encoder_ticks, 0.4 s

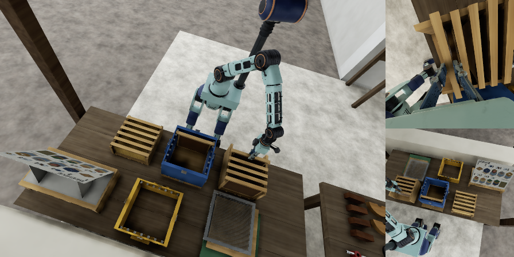R joints -45 35 -5 101 4 44 127, 409 327 206, 0 0 -100, 100 1 0, 21. Torso joints 361. Base. Camera 1042 -30 1228, -55 -4 -83, -29 95 15
1540,2442,1990,3200,2095,2554,3490,21,361,0,0,2048

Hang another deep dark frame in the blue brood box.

1537,2345,1984,3152,2081,2699,3498,0,361,0,0,2048
